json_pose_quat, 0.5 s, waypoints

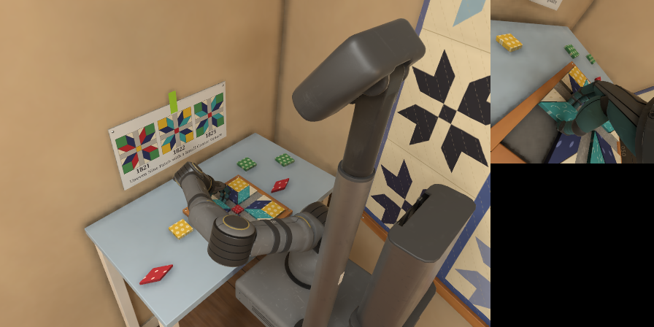R 429 30 849, 0 0 -100, 2 -100 0, 35, tips 13 15 105, 18 62 105, 3 63 105. Base. Camera -233 558 1691, 55 -55 -63, -70 -72 1
{"arm": {"position": [0.429, 0.030, 0.849], "rotation": [0.002, -1.000, -0.009, 0.000], "gripper": 0.035, "thumb": [0.013, 0.015, 0.105], "index": [0.018, 0.062, 0.105], "middle": [0.003, 0.063, 0.105]}, "base": [0.000, 0.000, 0.000]}

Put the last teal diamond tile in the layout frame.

{"arm": {"position": [0.428, 0.030, 0.849], "rotation": [-0.001, -1.000, -0.015, 0.001], "gripper": 0.045, "thumb": [0.013, 0.009, 0.105], "index": [0.018, 0.068, 0.105], "middle": [0.003, 0.068, 0.105]}}
